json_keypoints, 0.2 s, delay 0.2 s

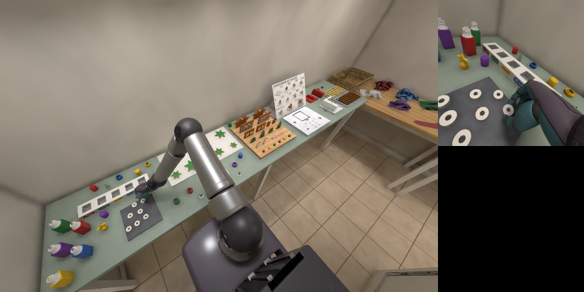R 529 291 24, -19 31 -93, 86 52 0, 13, tips 15 26 124, 15 65 125, 7 43 74, -10 40 66, -22 39 60. Base. Camera 8 112 890, 55 -36 -76, -55 -84 0
{"arm": {"points": [551.5, 253.5, 136.2, 515.1, 282.7, 24.4, 543.1, 299.6, 24.5], "thumb": [15.3, 26.2, 124.5], "index": [15.3, 64.7, 125.3], "middle": [6.5, 43.2, 74.2], "ring": [-9.8, 40.5, 66.0], "little": [-21.5, 39.0, 59.9]}, "base": [0.0, 0.0, 0.000]}

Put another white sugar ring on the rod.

{"arm": {"points": [551.2, 254.0, 147.0, 520.2, 286.5, 35.3, 537.3, 296.9, 35.3], "thumb": [16.3, 37.6, 121.7], "index": [16.3, 54.7, 122.3], "middle": [6.6, 43.3, 69.0], "ring": [-9.8, 40.4, 60.7], "little": [-20.0, 39.1, 54.6]}}
